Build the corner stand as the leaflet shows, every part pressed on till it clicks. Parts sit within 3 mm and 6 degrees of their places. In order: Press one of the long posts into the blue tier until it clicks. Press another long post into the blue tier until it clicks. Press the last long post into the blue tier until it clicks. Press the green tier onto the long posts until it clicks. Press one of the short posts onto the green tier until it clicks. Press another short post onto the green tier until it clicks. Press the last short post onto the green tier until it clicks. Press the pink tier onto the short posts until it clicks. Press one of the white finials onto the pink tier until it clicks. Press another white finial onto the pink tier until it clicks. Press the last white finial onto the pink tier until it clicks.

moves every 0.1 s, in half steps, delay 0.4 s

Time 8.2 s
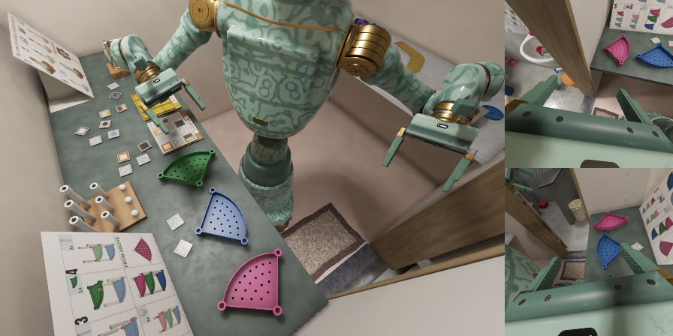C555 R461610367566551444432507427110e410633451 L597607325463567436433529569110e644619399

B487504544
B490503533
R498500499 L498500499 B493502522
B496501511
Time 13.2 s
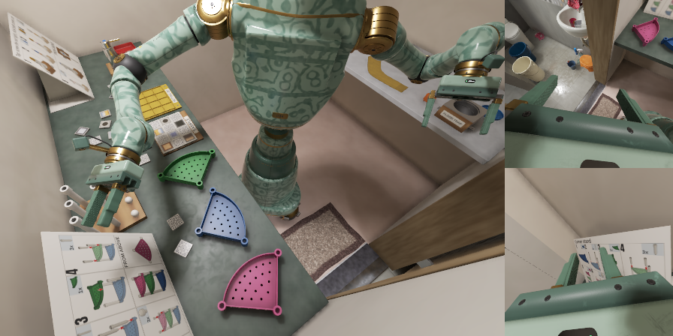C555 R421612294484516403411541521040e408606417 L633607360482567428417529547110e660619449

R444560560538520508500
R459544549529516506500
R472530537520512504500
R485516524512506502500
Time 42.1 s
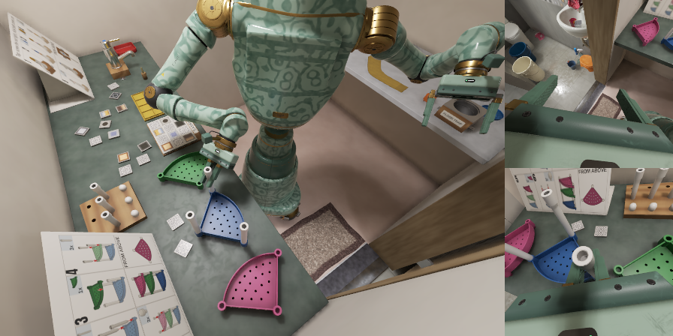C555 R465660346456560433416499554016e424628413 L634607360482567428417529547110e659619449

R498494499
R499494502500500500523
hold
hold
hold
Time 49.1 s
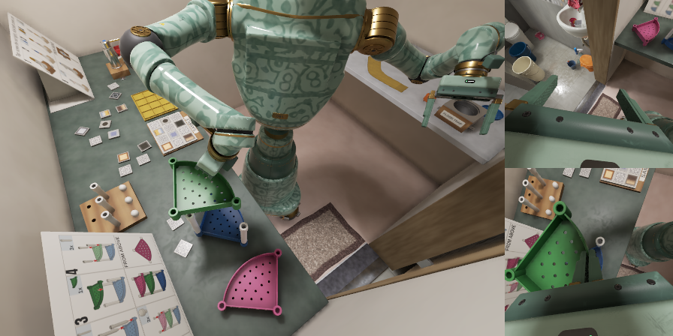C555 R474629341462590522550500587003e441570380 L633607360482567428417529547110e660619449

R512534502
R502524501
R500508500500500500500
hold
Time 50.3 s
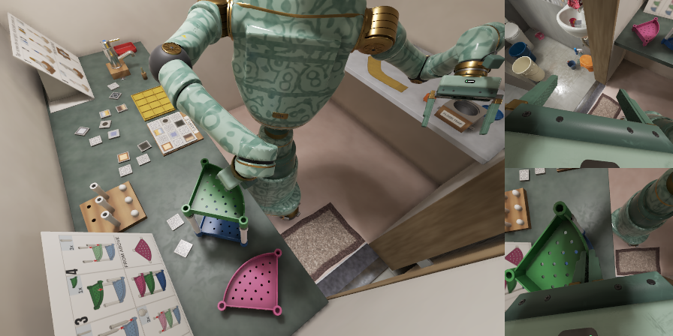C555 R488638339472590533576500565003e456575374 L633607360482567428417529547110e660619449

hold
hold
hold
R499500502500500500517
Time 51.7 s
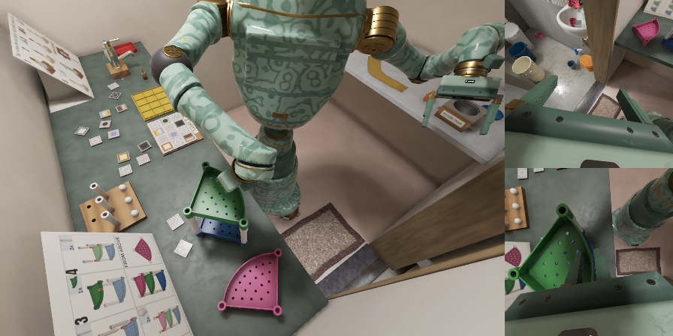C555 R488638339472590533576500565020e456576374 L633607360482567428417529547110e660619449

R474540475
R492544494
R498538499
R500528500
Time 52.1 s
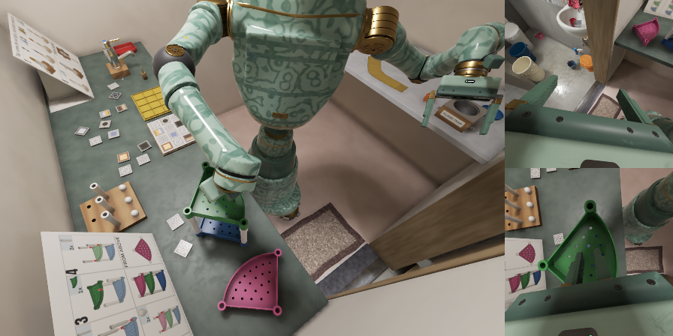C555 R478636329473590533576500564020e459577374 L633607360482567428417529547110e660619449

R500534500
R500538500
hold
R500526500
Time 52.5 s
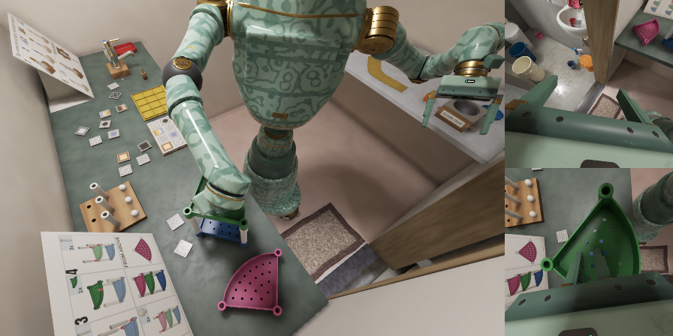C555 R475643326472590532576501564020e461583373 L633607360482567428417529547110e660619449

R500506500
R500496500
R500494500
hold
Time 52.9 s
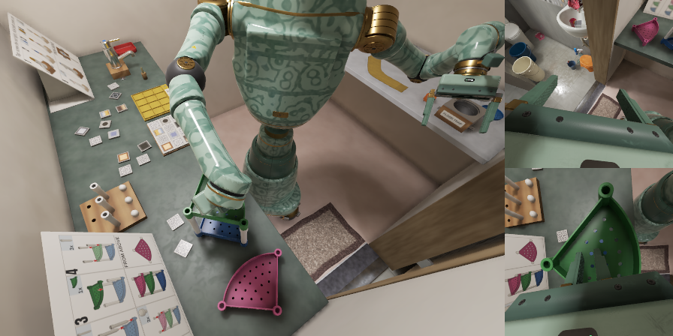C555 R475643326472590532576501564020e463584373 L634607361482566427417529547110e659619449

hold
hold
R500474500
R496450499500498500500
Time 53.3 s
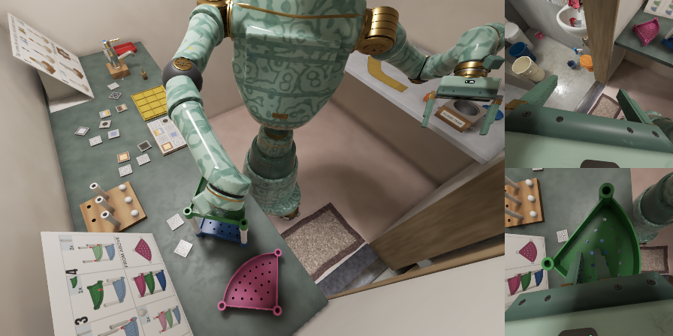C555 R475642325472590533576501565020e461583373 L633607359482567428417529547110e660619449

R473442495502490504500
R447458492502480507500
R426484485502470510500
R416508482503466513500
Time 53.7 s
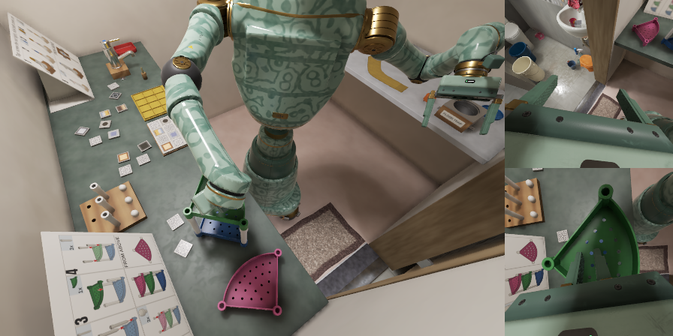C555 R475641326472590532576501564020e461581373 L633607359482567428417529547110e660619449

R413520482503464513500
R413520482503464513500
R415520484503464513500
R418524486501466514500
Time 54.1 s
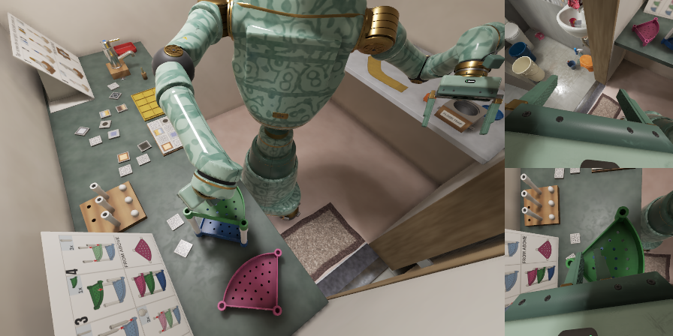C555 R465632324464589529567503574020e456577374 L634607360482567428417529547110e660619449

R421526489501466514500
R422528490503464513520
R427532494503464513500
R429534498501464511500
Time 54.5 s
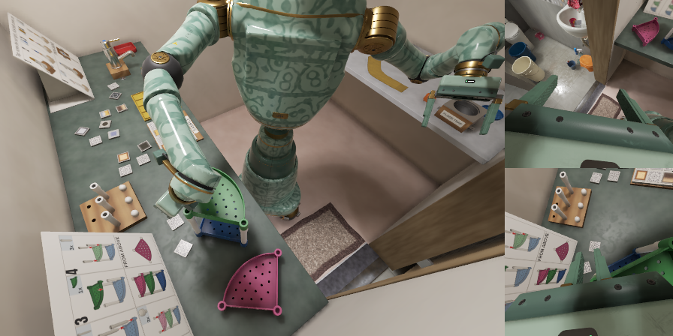C555 R447636320450584520546507589020e449582376 L633607360482567428417529547110e660619449

R433534502501464511500
R436538504503464513500
R440542507503466513500
R441544511503466513500
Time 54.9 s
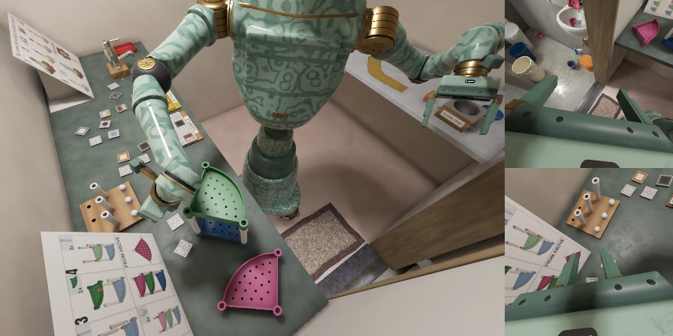C555 R431642318439579507522508597040e439588381 L633607360482567428417529547110e660619449

R444544514501464511500
R446546515501464511500
R447546516503464513500
R450546516503466513500
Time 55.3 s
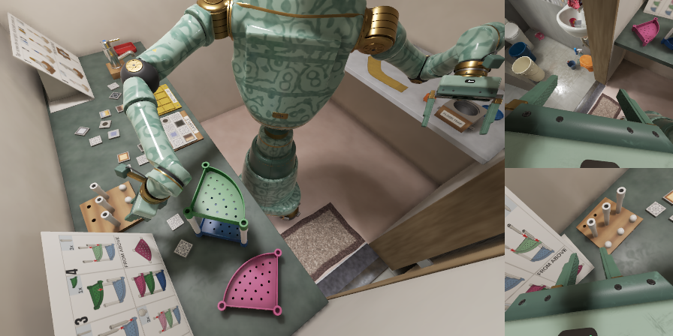C555 R417650319432573492496507600040e428593388 L633607360482567428417529547110e660619449

R454540514501470511500
R464534512501476508500
R479518506500484503500
R493506502500494500500
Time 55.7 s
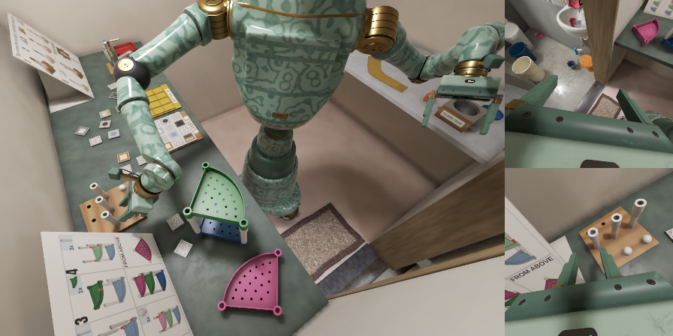C555 R406660322430567476471504595040e419597397 L633607360482567428417529547110e660619449

hold
hold
R482514493
R466528482
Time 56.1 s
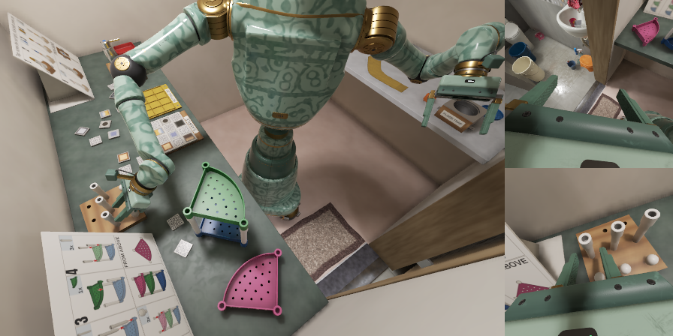C555 R398667324431563464454501589040e414599404 L633607360482567428417529547110e660619449

R458538478
R461534478
R470528486
R481516489499500502500
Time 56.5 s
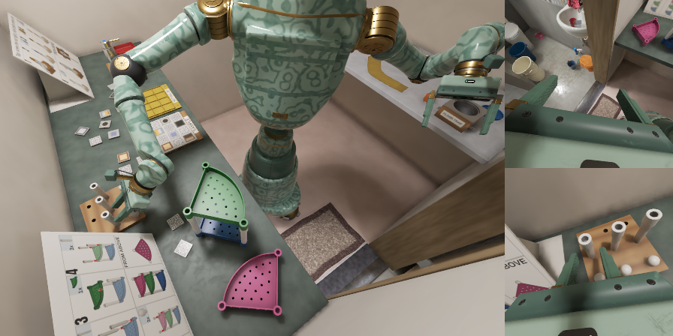C555 R397668323431563464454501589040e414599403 L633607360482567428417529547110e660619449

R491508495
hold
R500500500
R500500500500500500460
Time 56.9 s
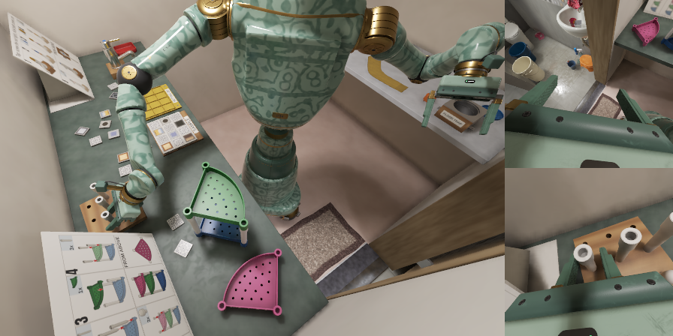C555 R389675319431563464454501589040e418603400 L633607360482567428417529547110e660619449

hold
hold
hold
hold
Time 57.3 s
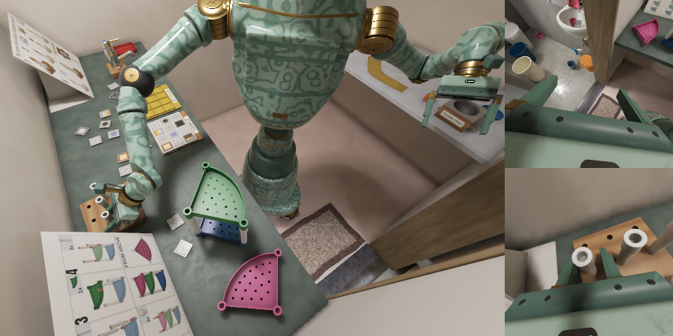C555 R387676318431562464454501589040e419604400 L633607360482567428417529547110e660619449

hold
R500484500
R501466498
R504444498500498500500
R515432494500496500500
R540426484500488500500e482458506
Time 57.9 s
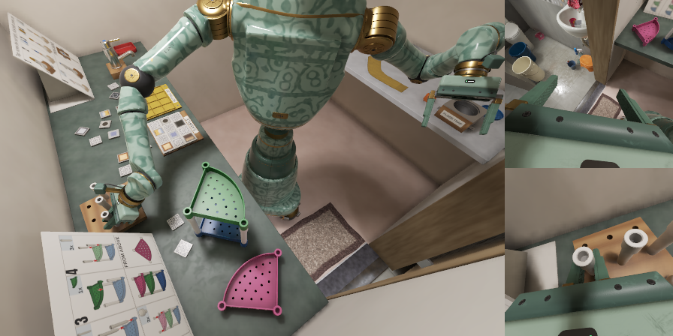C555 R387676318431562464454501589016e419604400 L633607360482567428417529547110e660619449

R568428471500482500500
R581430466500478500500
R585430464500478500500
R586432465500476500500
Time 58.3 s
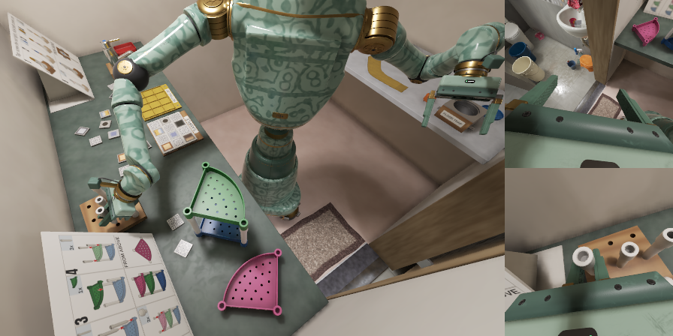C555 R389666318431562463453501588016e415599402 L633607360482567428417529547110e660619449

R588432464500476500500
R589436468500476500500
R594440469500476500500e517470480
R597446474500476500500e519472477
